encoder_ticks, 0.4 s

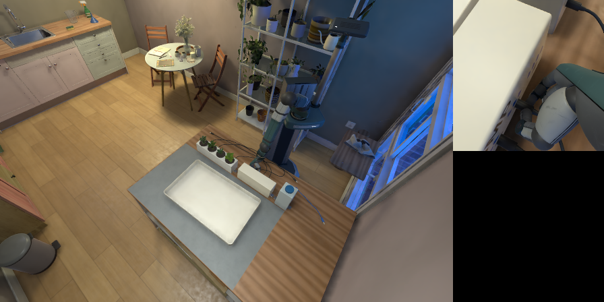R joints 48 49 110 0 99, 447 -381 851, 69 13 -72, -52 -60 -61, 1, tips 18 35 106, 18 57 108, 6 45 63. Torso joints 708. Base. Camera 1271 -690 2159, -63 6 -77, 8 100 2
2592,2611,3299,2050,3176,1,18,35,106,18,57,108,6,45,63,708,0,0,2048

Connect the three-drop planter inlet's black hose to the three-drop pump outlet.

2590,2616,3280,2067,3181,0,20,50,98,22,40,98,7,45,63,708,0,0,2048
